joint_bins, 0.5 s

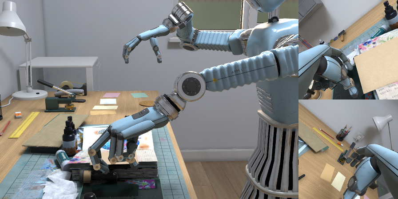R joints 79 66 -33 125 57 -98 64, 581 -142 220, 0 0 -100, 100 0 0, 108, tips 16 23 126, 25 155 127, 7 155 127, -11 156 122, -28 156 103. L joints 63 93 -62 77 89 -29 16, 661 520 60, 0 0 -100, -99 -14 0, 52, tips 16 -55 128, 26 -123 127, 7 -123 127, -9 -63 72, -21 -61 62. Torso joints 227. Camera 635 1281 406, -5 -97 -24, -100 5 0

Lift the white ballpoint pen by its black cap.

128 128 128 128 127 128 128 255 128 128 128 128 128 128 128 128 128 128 128 128 128 128 128 140 129 111 144 102 131 162 122 128 128 128 128 128 128 128 128 128 128 128 128 128 128 128 129
